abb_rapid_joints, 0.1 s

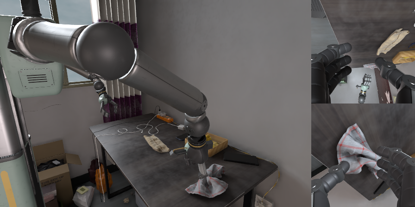R joints 71 69 -101 86 -41 7 32, 544 -415 850, 27 29 -92, 21 91 35, 46, tips 0 -33 145, 23 31 146, 0 31 147, -23 31 147. L joints 88 90 -121 119 -35 15 -62, 379 304 923, 17 -60 -78, 98 10 14, 40, tips 0 30 145, 23 -28 146, 0 -28 146, -23 -27 147. Torso joints 816. Base. Camera 151 -872 1255, 43 87 -23, 89 -45 -4
T_ROB_R: MoveAbsJ [71.3,68.9,-101.0,86.3,-40.9,6.8,32.4], vmax, fine, tool0;
T_ROB_R: g_MoveTo 46.0;
T_ROB_R: Set_thumb [0.0,-32.6,144.6];
T_ROB_R: Set_index [23.0,31.1,146.5];
T_ROB_R: Set_middle [0.0,31.1,146.5];
T_ROB_R: Set_ring [-23.0,31.0,146.5];
T_ROB_L: MoveAbsJ [88.2,90.5,-121.1,119.2,-35.4,14.7,-62.5], vmax, fine, tool0;
T_ROB_L: g_MoveTo 39.7;
T_ROB_L: Set_thumb [0.0,29.6,144.8];
T_ROB_L: Set_index [23.0,-27.6,146.5];
T_ROB_L: Set_middle [0.0,-27.9,146.5];
T_ROB_L: Set_ring [-23.0,-27.3,146.7];
Set_torso [815.7];
Set_base [0.0,0.0,0.0];

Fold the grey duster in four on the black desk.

T_ROB_R: MoveAbsJ [68.8,70.2,-100.9,85.4,-37.7,8.2,39.2], vmax, fine, tool0;
T_ROB_R: g_MoveTo 45.5;
T_ROB_R: Set_thumb [0.0,-32.7,144.5];
T_ROB_R: Set_index [23.0,30.7,146.4];
T_ROB_R: Set_middle [0.0,30.5,146.5];
T_ROB_R: Set_ring [-23.0,30.3,146.5];
T_ROB_L: MoveAbsJ [88.3,90.5,-121.0,119.2,-35.4,14.7,-62.4], vmax, fine, tool0;
T_ROB_L: g_MoveTo 39.9;
T_ROB_L: Set_thumb [0.0,29.3,144.9];
T_ROB_L: Set_index [23.0,-27.5,146.4];
T_ROB_L: Set_middle [0.0,-27.8,146.4];
T_ROB_L: Set_ring [-23.0,-27.6,146.8];
Set_base [-0.2,0.0,0.0];
